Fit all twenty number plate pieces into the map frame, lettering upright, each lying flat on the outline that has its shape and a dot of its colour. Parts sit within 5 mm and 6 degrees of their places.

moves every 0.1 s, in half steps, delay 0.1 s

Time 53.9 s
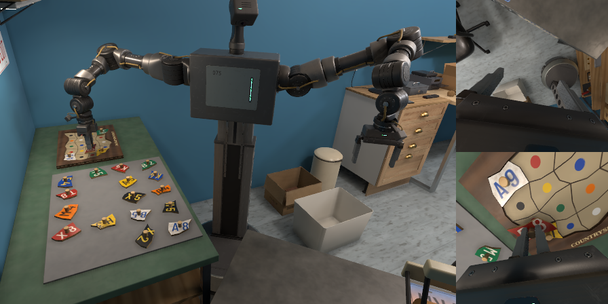C527 R339665565500600500494500600015e361564613 L626615466500600500401500515110e652525517

R499520501e499510499
R501510499500500500500e499508496
Re500508497
R500500500
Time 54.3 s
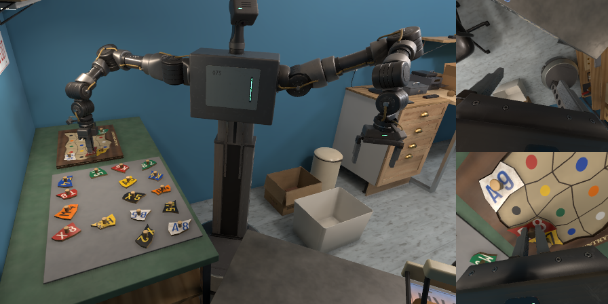C527 R339668566500600500495500600015e360565612 L626615465500600500401500515110e652525517

hold
hold
hold
R500504500500498500500
R500508500
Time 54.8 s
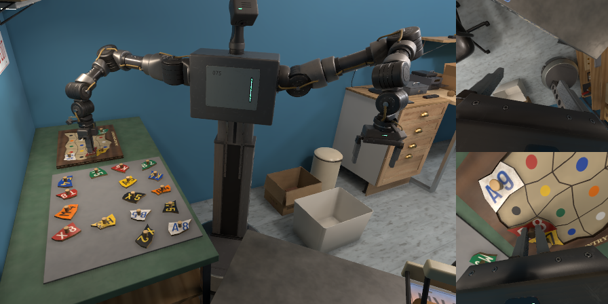C527 R339668566500600500495500600015e361566612 L626615465500600500401500515110e652525517

R500512500
R503512500
R506510500
hold
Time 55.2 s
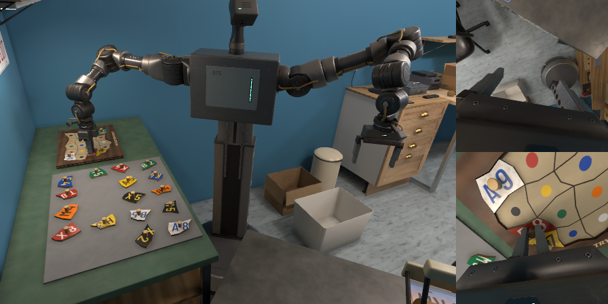C527 R339670566500600500494500600015e360566612 L626615465500600500401500515110e652525517

hold
hold
R500500500500500500515
hold
hold
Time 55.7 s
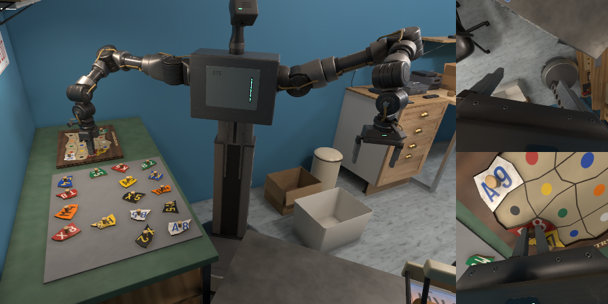C527 R340671566500600500494500600015e360566611 L626615465500600500401500515110e652525517

hold
hold
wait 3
R500490500
R500482500
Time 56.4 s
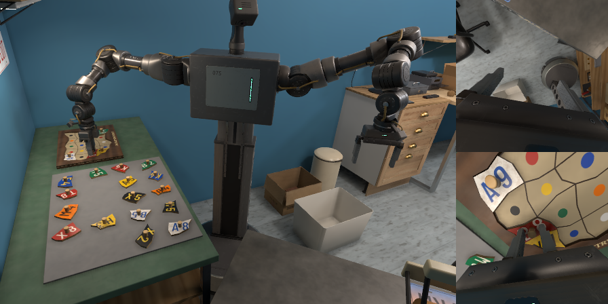C527 R340671566500600500494500600030e360566612 L626615465500600500401500515110e652525517

R503472497
R507468490
R515470476
R525478463
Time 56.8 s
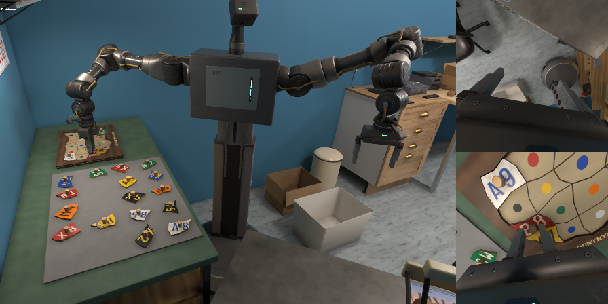C527 R340666565500600500494500600030e361565613 L626615465500600500401500515110e652525517

R538486444
R549494427
R561498412
R571500404
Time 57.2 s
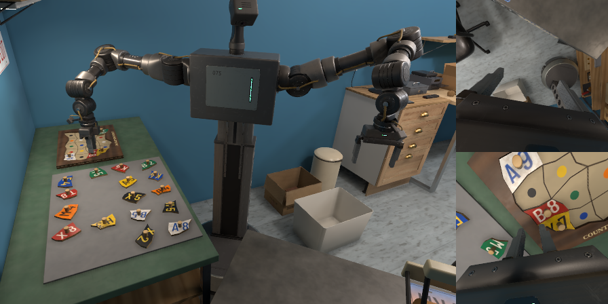C527 R347663555499600500494500600030e358565607 L626615466500600500401500515110e652525517

R577500402
R581500400
R585500399
R587500400
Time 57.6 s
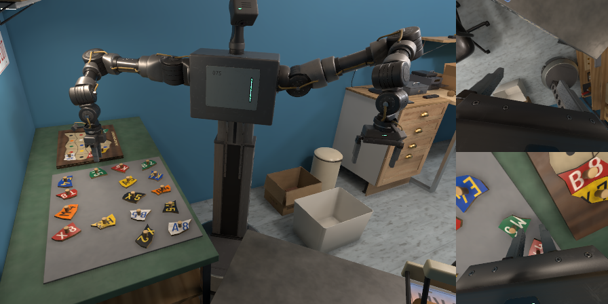C527 R362663535499600500494500600030e352568588 L626615465500600500401500515110e652525517

R588500404
R590500409e501514364
R591498410
R595498408
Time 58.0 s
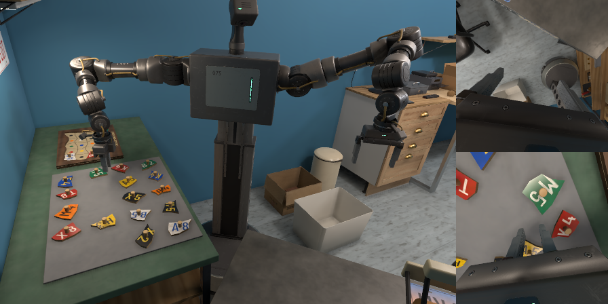C527 R379663515500600500494500600030e349572562 L626615465500600500401500515110e652525517

R595500414e535500358
R594502418e544488364
R585504427e550478375
R577508438
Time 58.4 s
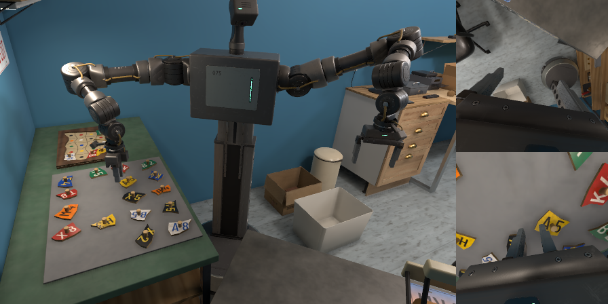C527 R398663497500600500494500600030e356572533 L626615465500600500401500515110e652525517

R560508453
R545508466
R528510480
R517508489
